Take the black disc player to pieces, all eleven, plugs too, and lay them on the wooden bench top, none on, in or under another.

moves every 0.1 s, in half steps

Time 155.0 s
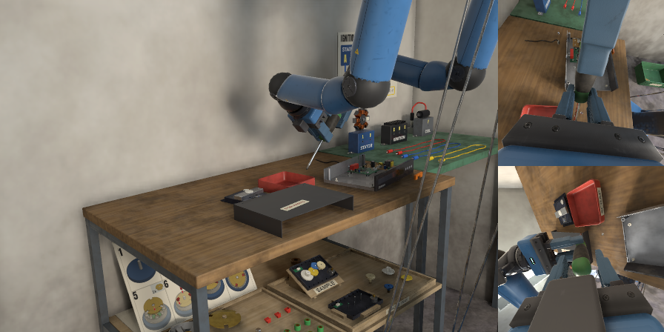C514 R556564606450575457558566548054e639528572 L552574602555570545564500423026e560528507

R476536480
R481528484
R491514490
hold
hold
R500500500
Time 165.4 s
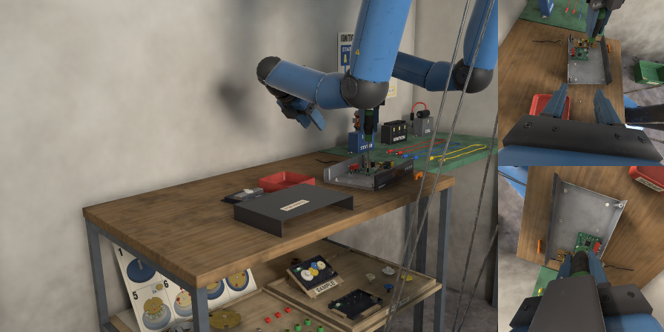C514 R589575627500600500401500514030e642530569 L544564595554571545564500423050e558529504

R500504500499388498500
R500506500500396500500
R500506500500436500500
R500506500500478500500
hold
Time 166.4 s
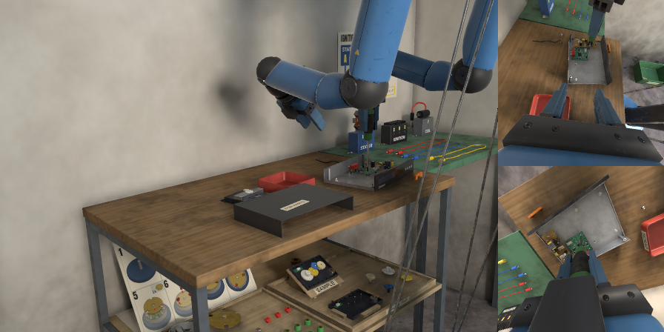C514 R589574627500600500408500460030e642530569 L544564596554571545564500423050e558529504

R502498499500608500500
R502498499500612500500
R502498499500614500500
R500498500500614500500
R500500500500612500500
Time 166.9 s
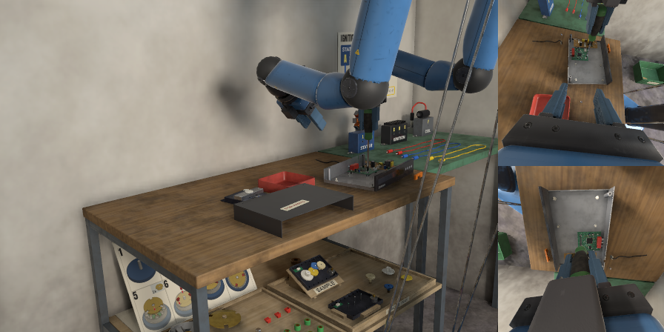C514 R589574627500600500421500561030e642530569 L544564596554571545564500423050e558529504

R500500500500612500500
R501498498500612500500
R501498498500612500500
R499498498500614500500
R499500498500614500500
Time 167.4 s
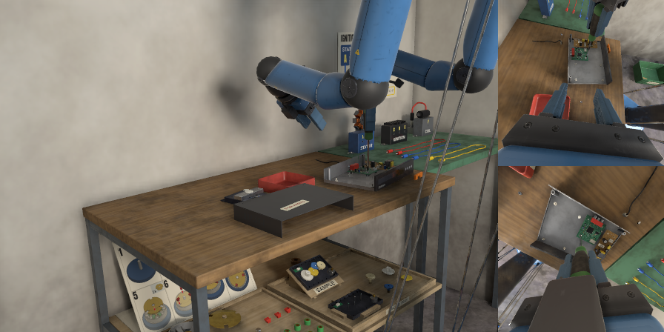C514 R589574627500600500505500600030e642530569 L544564595554571545564500423050e558529504

R500500500500614500500
R500500500498614501500
R500498500500614500500
R499498498500612500500
R499498498500612500500
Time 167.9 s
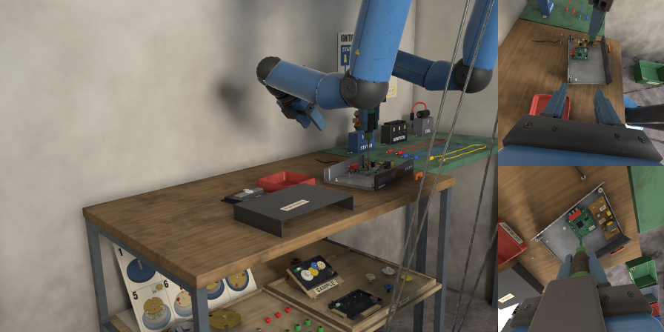C514 R589574627500600500591500542030e642530569 L544564596554571545564500423050e558529504

R500500500500612500500
R498500501500614500500
R498498501500614500500
R500498500500612500500
R500500500502606499500
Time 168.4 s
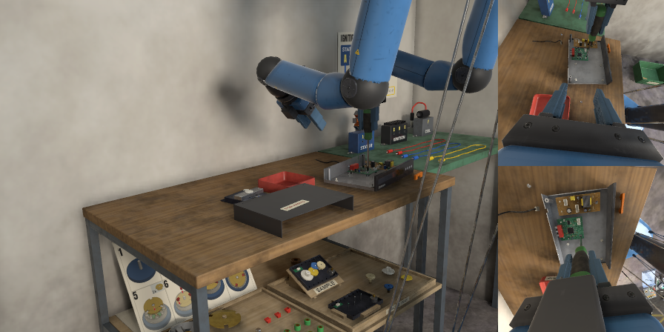C514 R589574627500600500574500432030e642529569 L544564596554571545564500423050e558529504

R500508500502566499500
R500512500500514500500
R502508499500456500500
R502504499500410500500
R502504499500390500500
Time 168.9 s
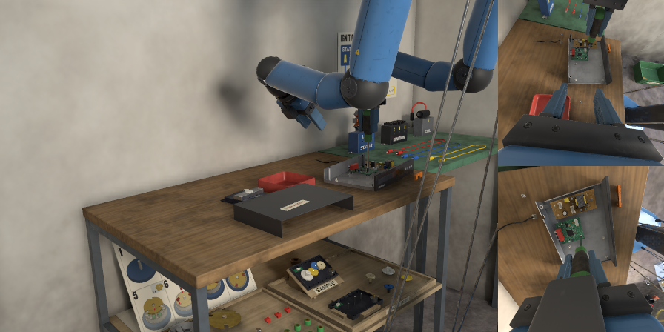C514 R589575627500600500577500436030e642530569 L544564595554571545564500423050e558529504

R502504499500384500500
R502504499500384500500
R502504499500386500500
R502504499500386500500
R500504500500384500500
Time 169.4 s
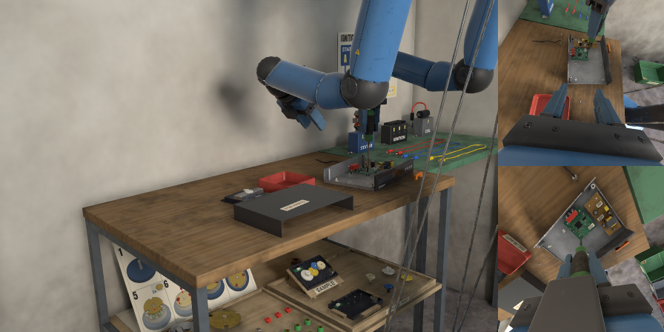C514 R589575627499600500593501538030e642530568 L544564595554571545564500423050e558529504

R500504500500386500500
R501504502500386500500
R501504502500384500500
R500504500500384500500
R500504500500386500500
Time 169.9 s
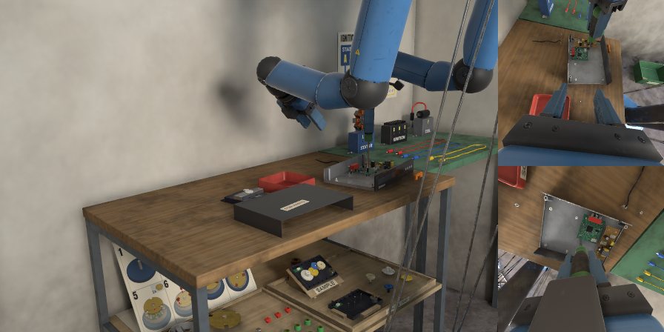C514 R589575627500600500510500599030e642530569 L544564595554571545564500423050e558529504

R500504500500386500500
R500504500500384500500
R500504500500384500500
R500504500500386500500
R500504500500386500500
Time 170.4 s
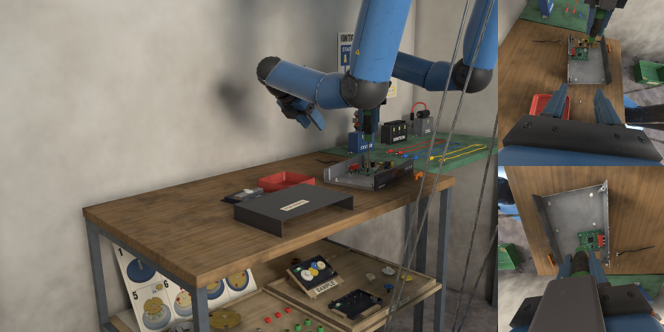C514 R589575627500600500417500556030e642530569 L544564595554571545564500423050e558529504

R500504500500384500500
R500502500500384500500
R500504500500386500500
R500504500500394500500
R500504500500432500500
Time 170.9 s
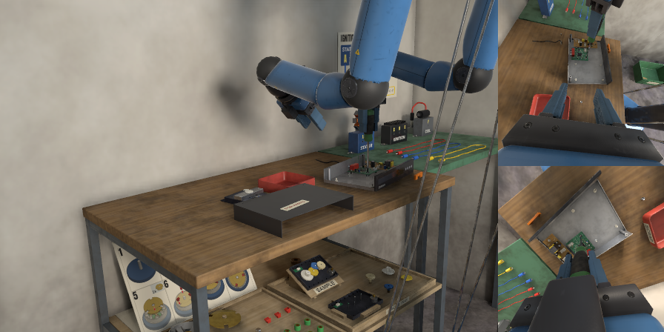C514 R589575627500600500410500456030e642530569 L544564595554571545564500423050e558529504

hold
hold
hold
R500496500
R500488500500506500500
R500488500500546500500
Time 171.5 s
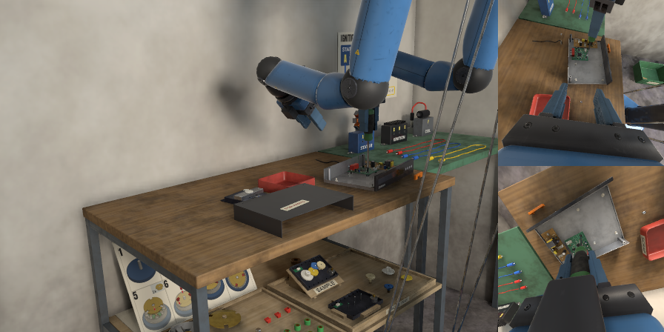C514 R589574627500600500415500447030e642530569 L544564595554571545564500423050e558529504

R500494500500590500500
R502498499500610500500
R502500499500612500500
R502500499500612500500
R500500500500614500500
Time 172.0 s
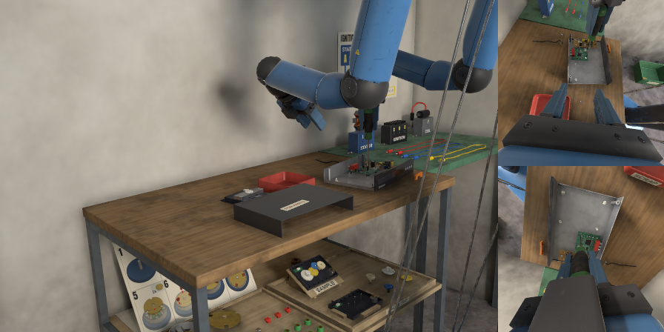C514 R589574627500600500409500542030e642530569 L544564595554571545564500423050e558529504

R500498500500614500500
R499498498500612500500
R501498498500612500500
R501500498500614500500
R499500498500614500500
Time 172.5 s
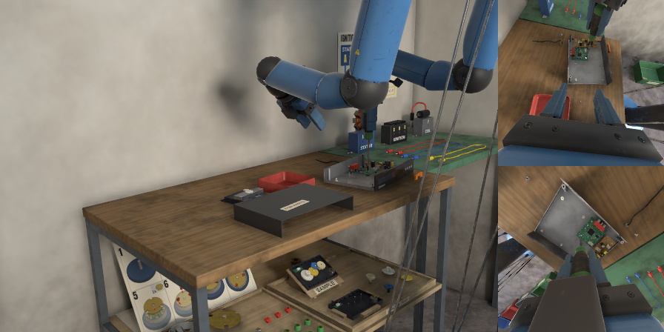C514 R589574627500600500494500600030e642530569 L544564595554571545564500423050e558529504

R499498498500612500500
R500498500500612500500
R500500500500614500500
R500500500500614500500
R499498498500614500500
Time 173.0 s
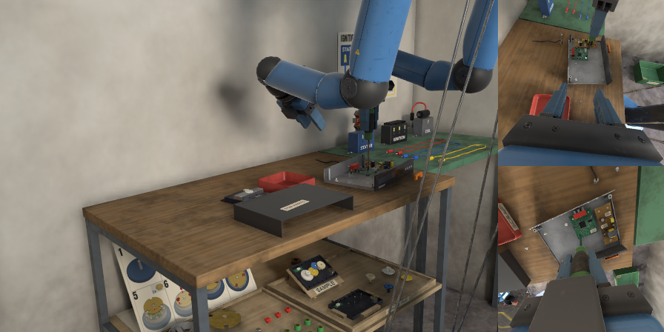C514 R589574627500600500585500552030e642530569 L544564596554571545564500423050e558529504

R499498498501614502500
R500498500501612502500
R500500500500612500500
R498500501500612500500
R498498501500614500500
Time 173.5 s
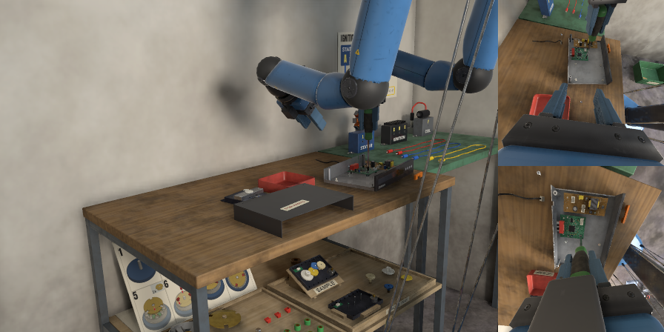C514 R589574627500600500587500450030e642530569 L544564595554571545564500423050e558529504

R500500500500606500500
R500506500500566500500
R500512500500514500500
R502510499500456500500
R501504498500410500500
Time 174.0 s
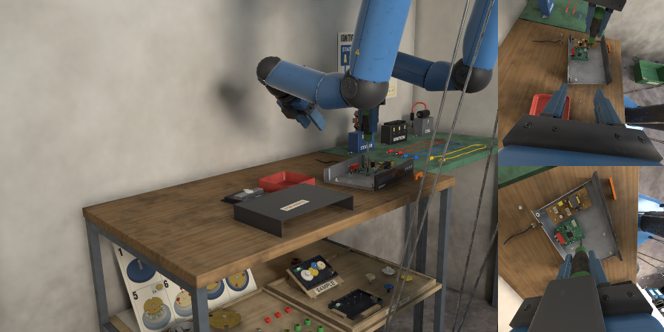C514 R589575627500600500563500422030e642530569 L544564595554571545564500423050e558529504

R502504499500390500500
R502504499500386500500
R502504499500384500500
R502504499500384500500
R502504499500386500500
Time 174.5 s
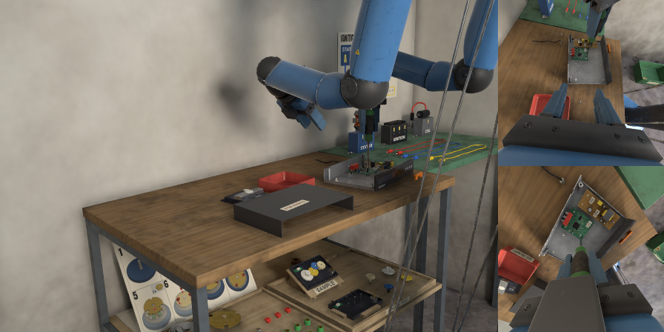C514 R589575627500600500600500507030e642530568 L544564595554571545564500423050e558529504

R500504500500386500500
R500504500500384500500
R500504500500384500500
R501504502500386500500
R501504502500386500500
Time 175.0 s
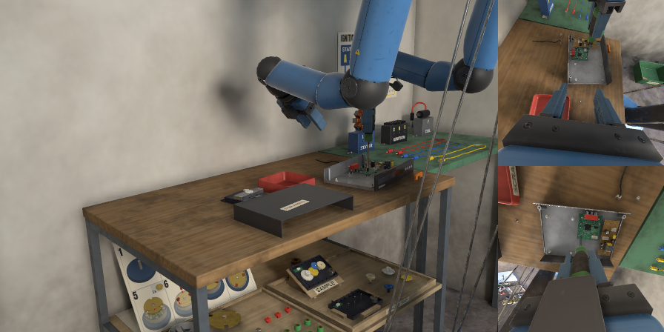C514 R589575627500600500532500595030e642530569 L544564595554571545564500423050e558529504

R500504500500384500500
R500504500500384500500
R500504500500384500500
R500504500500384500500
R500504500500386500500
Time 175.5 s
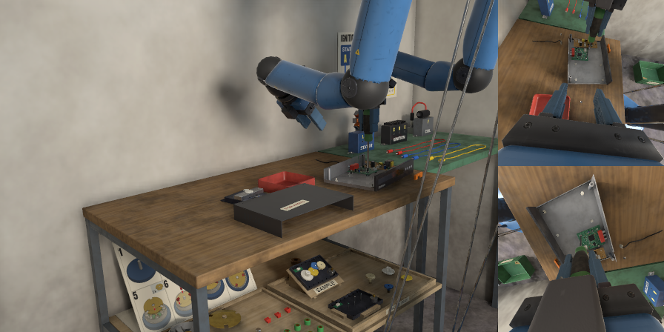C514 R589575627500600500431500572030e642530569 L544564595554571545564500423050e558529504

R500504500500386500500
R500504500500384500500
R500504500500384500500
R500504500500386500500
R500504500500394500500
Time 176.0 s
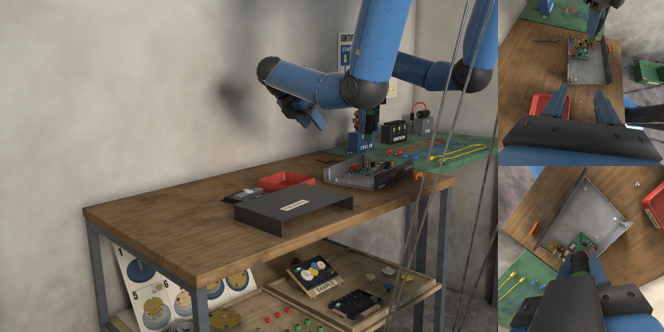C514 R589575627500600500401500484030e642530569 L544564595554571545564500423050e558529504

R500504500500432500500
hold
hold
hold
R500496500
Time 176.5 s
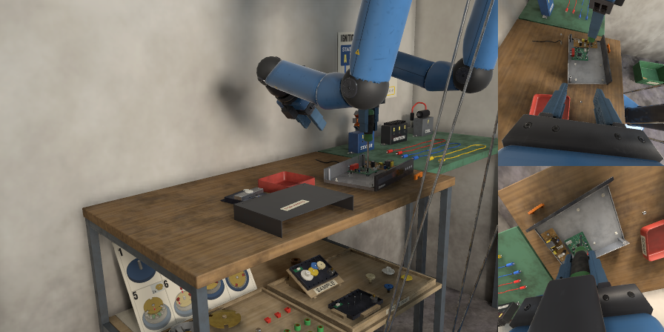C514 R589575627500600500415500447030e642530569 L544564595554571545564500423050e558529504

R500490500500506500500
R500490500500546500500
R500494500500590500500
R502496499500610500500
R502498499500614500500
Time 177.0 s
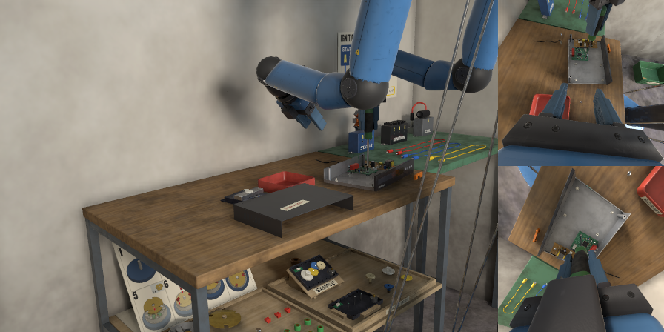C514 R589573627500600500401500511030e642530569 L544564595554571545564500423050e558529504

R502500499500612500500
R502500499500612500500
R500498500500614500500
R499498498500614500500
R499498498500612500500
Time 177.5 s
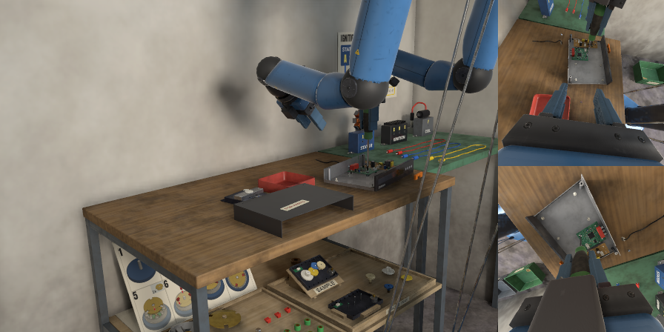C514 R589573627500600500463500593030e642530569 L544564596554571545564500423050e558529504

R501500498500612500500
R499500498500614500500
R500500500500614500500
R500498500500612500500
R500498500500612500500
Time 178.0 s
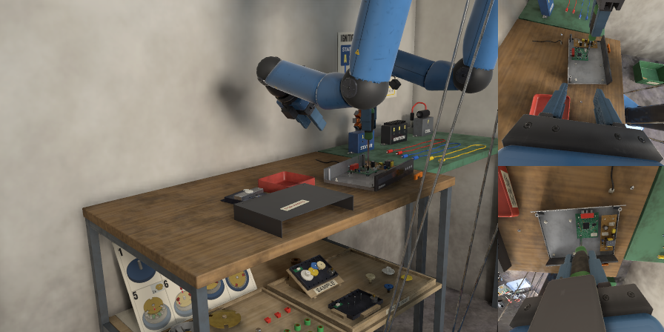C514 R589573627500600500564500577030e642530569 L544564596554571545564500423050e558529504

R499498498500612500500
R499500498500614500500
R499500498500614500500
R500498500500614500500
R500498500501612502500
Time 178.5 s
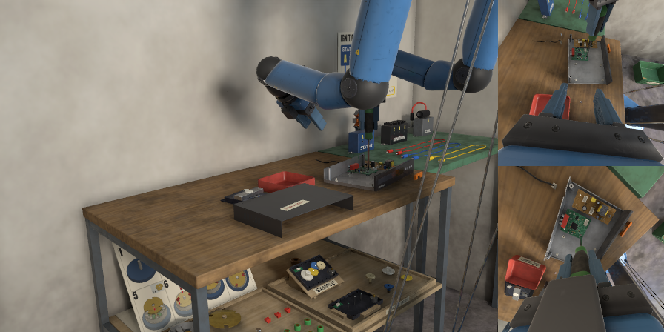C514 R589573627500600500598500480030e642530569 L544564595554571545564500423050e558529504

R498498501501614502500
R500500500500614500500
R500500500499604498500
R500506500500564500500
R500512500500516500500
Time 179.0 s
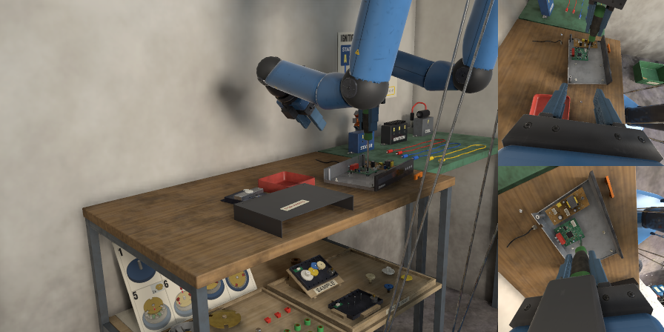C514 R589574627500600500552500415030e642530569 L544564596554571545564500423050e558529504

R502510499500456500500
R501504498500410500500
R501504498500390500500
R500504500500386500500
R502504499500384500500
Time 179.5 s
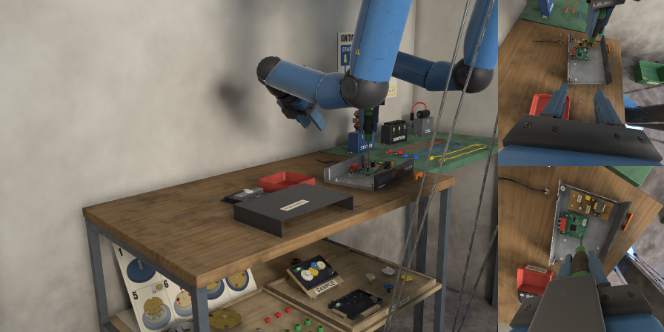C514 R589575627500600500599500485030e642530568 L544564595554571545564500423050e558529504

R502504499500384500500
R500504500500386500500
R500504500499386498500
R501504502500384500500
R502504501500384500500
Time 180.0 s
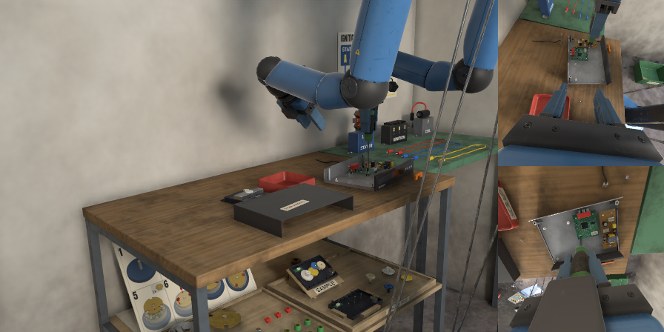C514 R589575627500600500560500580030e642530569 L544564595554571545564500423050e558529504

R501504502500386500500
R500504500500386500500
R500504500500386500500
R500504500500386500500
R500504500500384500500
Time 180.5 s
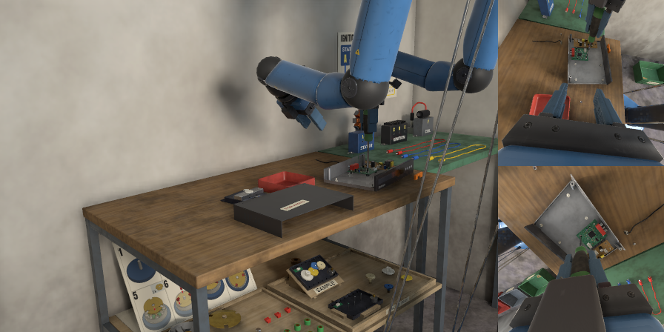C514 R589575627500600500458500591030e642530569 L544564595554571545564500423050e558529504

R500504500500384500500
R500504500500384500500
R500504500500386500500
R500504500500386500500
R500504500500386500500
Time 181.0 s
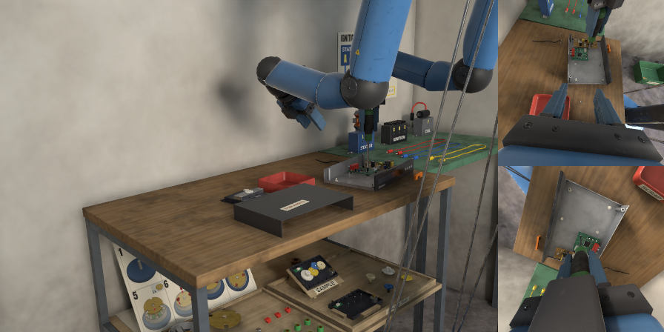C514 R589575627500600500400500506030e642530569 L544564595554571545564500423050e558529504

R500504500500384500500
R500504500500392500500
R500504500500434500500
R500504500500476500500
hold
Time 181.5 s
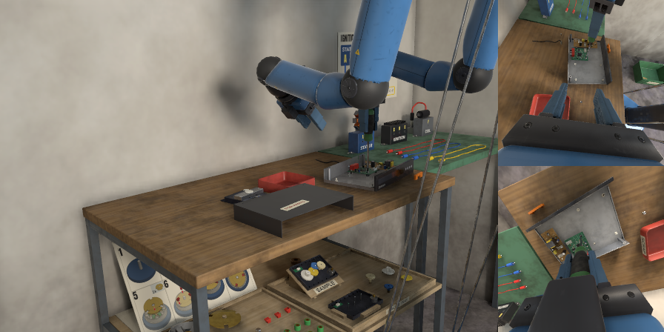C514 R589575627500600500416500446030e642530569 L544564595554571545564500423050e558529504

hold
R500496500
R500490500500508500500
R500490500500548500500
R500494500500590500500
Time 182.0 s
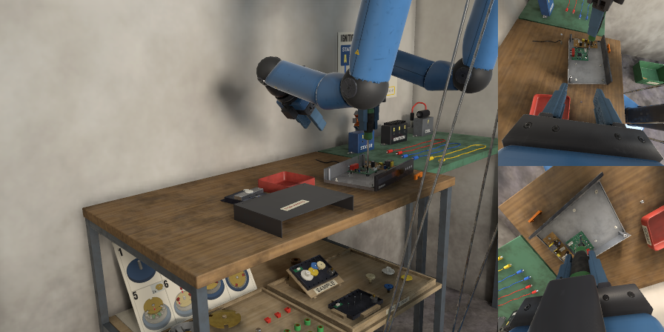C514 R589574627500600500408500460030e642530569 L544564596554571545564500423050e558529504

R502496499500608500500
R502498499500612500500
R502500499500614500500
R500500500500612500500
R500498500500612500500
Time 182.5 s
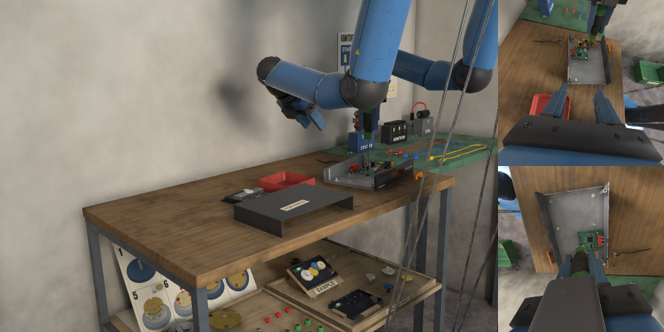C514 R589573627500600500427500569030e642530569 L544564596554571545564500423050e558529504

R499498498500614500500
R501498498500614500500
R501500498500612500500
R500500500500612500500
R500500500500612500500
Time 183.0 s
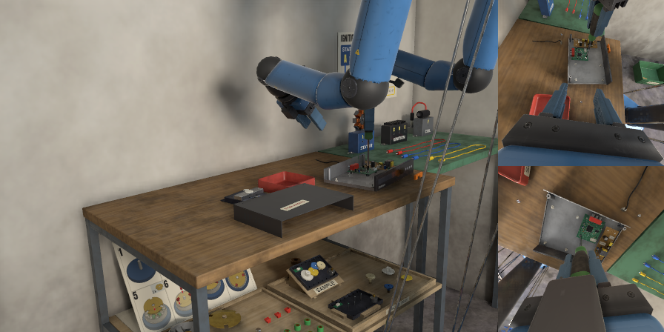C514 R589573627500600500526500597030e642530569 L544564595554571545564500423050e558529504

R499498498500614500500
R499498498500614500500
R500498500500614500500
R500500500500614500500
R499500498500612500500
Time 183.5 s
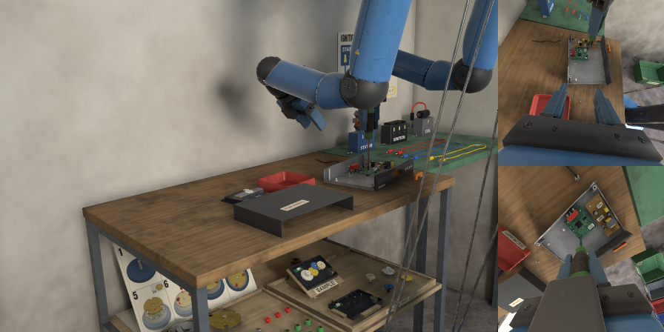C514 R589573627500600500595500532030e642530569 L544564595554571545564500423050e558529504

R499498498501612502500
R500498500501614502500
R500500500500614500500
R498500501500612500500
R498500501500604500500
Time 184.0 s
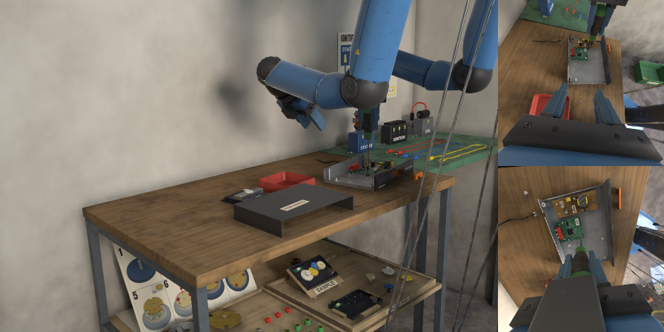C514 R589573627500600500574500432030e642530569 L544564595554571545564500423050e558529504

R500506500500566500500
R500512500500516500500
R502508499500456500500
R501504498500408500500
R501504498500390500500
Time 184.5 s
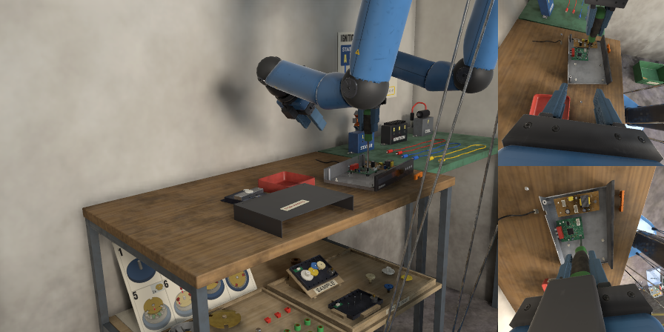C514 R589575627500600500577500437030e642530568 L544564595554571545564500423050e558529504

R502504499500386500500
R502504499500386500500
R500504500499386498500
R500504500499384498500
R502504501500384500500
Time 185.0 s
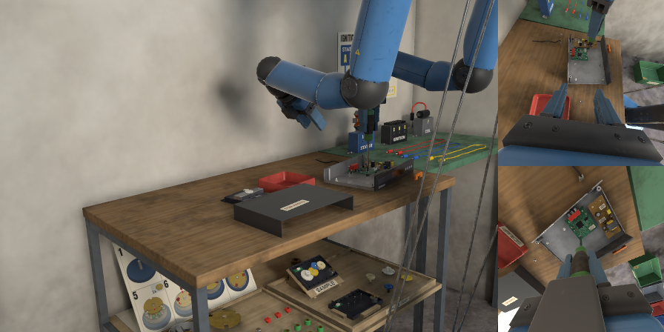C514 R589575627500600500588500548030e642530568 L544564595554571545564500423050e558529504

R502504501500386500500
R500504500500386500500
R500504500500386500500
R501504502500384500500
R501504502500384500500
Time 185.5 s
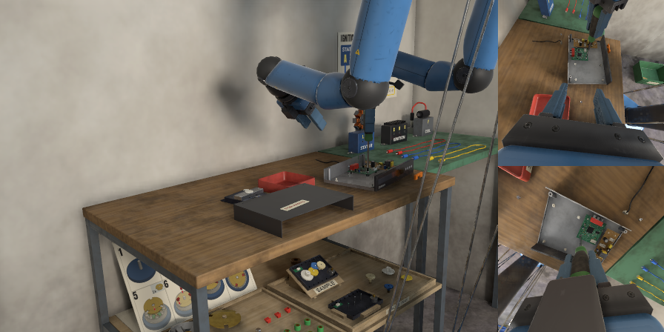C514 R589575627500600500499500600030e642530569 L544564595554571545564500423050e558529504

R500504500500386500500
R500504500500386500500
R500504500500384500500
R500504500500384500500
R500504500500386500500
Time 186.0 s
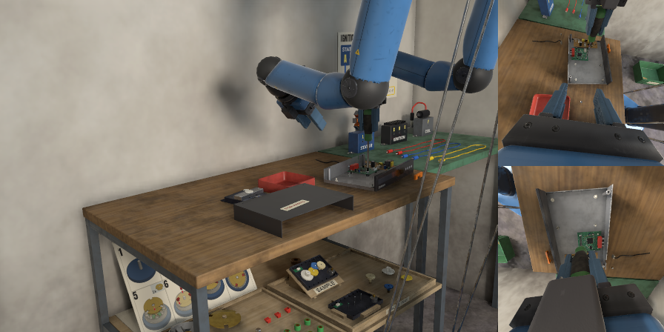C514 R589575627500600500412500547030e642530569 L544564595554571545564500423050e558529504

R500504500500386500500
R500504500500384500500
R500504500500384500500
R500504500500394500500
R500504500500434500500
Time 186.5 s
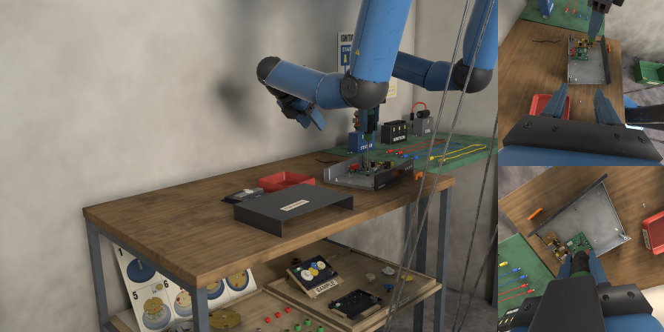C514 R589575627500600500413500451030e642530569 L544564595554571545564500423050e558529504

R500504500500476500500
R500504500500494500500
hold
hold
R500496500
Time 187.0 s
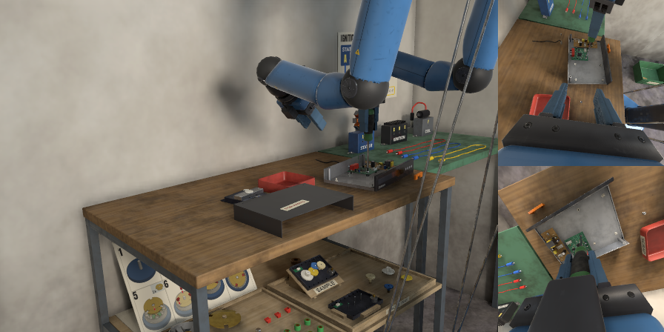C514 R589575627500600500416500446030e642530569 L544564595554571545564500423050e558529504

R500488500500506500500
R500488500500544500500
R500494500500584500500
R502498499500600500500
R502500499500604500500
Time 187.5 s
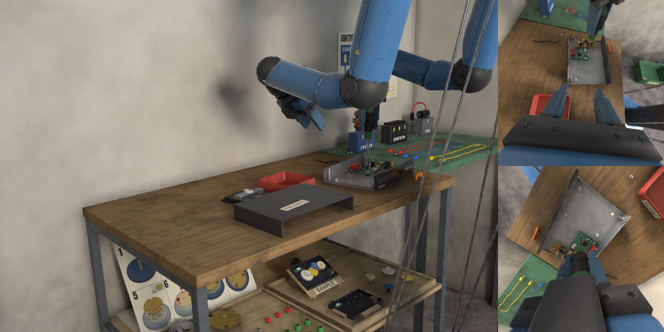C514 R589573627500600500400500505030e642530569 L544564595554571545564500423050e558529504

R502500499500604500500
R500500500500604500500
R500498500500604500500
R499498498500604500500
R501498498500604500500
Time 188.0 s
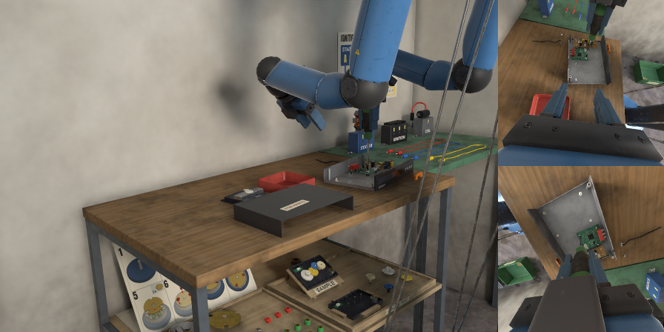C514 R589573627500600500450500587030e642530569 L544564596554571545564500423050e558529504

R501500498500604500500
R500500500500604500500
R500500500500604500500
R499498498500604500500
R499498498500604500500
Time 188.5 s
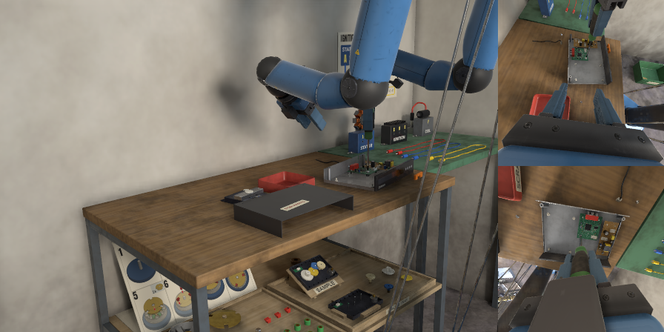C514 R589573627500600500546500589030e642530569 L544564596554571545564500423050e558529504

R500498500500604500500
R500500500500596500500
R499506498500560500500
R499512498500514500500
R502510499500460500500
